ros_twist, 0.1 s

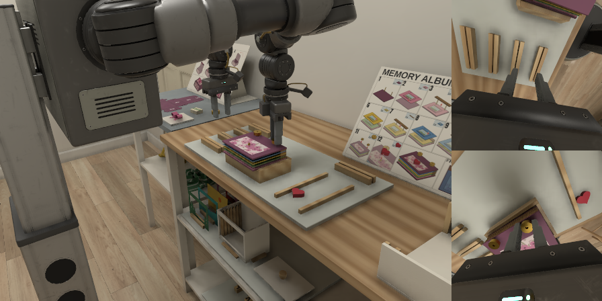R 506 -78 111, 0 0 -100, -36 -93 0, 22. L 478 172 133, 0 0 -100, -100 -1 0, 36. Base. Camera -115 -812 512, 47 78 -41, 84 -54 -5

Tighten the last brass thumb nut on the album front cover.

right_twist: {linear: {x: 0.000, y: 0.000, z: 0.000}, angular: {x: -0.03, y: -0.02, z: -2.27}}
right_gripper: {position: 0.000}
left_twist: {linear: {x: 0.000, y: 0.000, z: 0.000}, angular: {x: 0.00, y: 0.00, z: 0.00}}
left_gripper: {position: 0.036}
cmd_vel: {linear: {x: 0.000, y: 0.000}, angular: {z: 0.00}}
